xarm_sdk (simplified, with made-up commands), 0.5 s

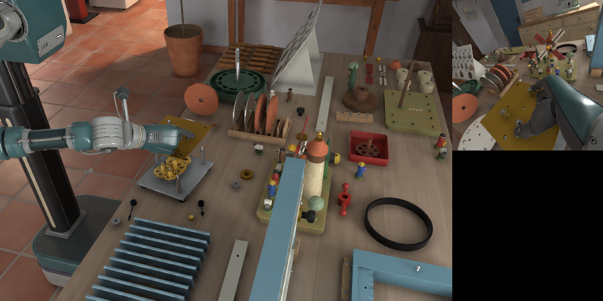R 573 -170 981, -7 79 -61, 99 10 1, 59, tips 12 -2 124, 13 98 126, 6 45 62, -10 43 56, -21 42 51. Base. Camera 952 -994 1622, -21 76 -62, 97 25 -2
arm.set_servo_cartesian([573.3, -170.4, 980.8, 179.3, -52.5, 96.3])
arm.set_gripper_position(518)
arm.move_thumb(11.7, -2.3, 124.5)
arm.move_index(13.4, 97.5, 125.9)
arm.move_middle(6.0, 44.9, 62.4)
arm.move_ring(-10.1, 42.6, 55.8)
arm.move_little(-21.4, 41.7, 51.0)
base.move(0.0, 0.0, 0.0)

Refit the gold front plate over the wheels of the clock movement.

arm.set_servo_cartesian([557.0, -170.5, 968.2, 179.3, -52.5, 96.8])
arm.set_gripper_position(385)
arm.move_thumb(18.2, 25.7, 124.7)
arm.move_index(16.3, 72.2, 128.7)
arm.move_middle(6.0, 45.0, 62.3)
arm.move_ring(-10.3, 42.9, 55.2)
arm.move_little(-21.0, 41.1, 51.6)
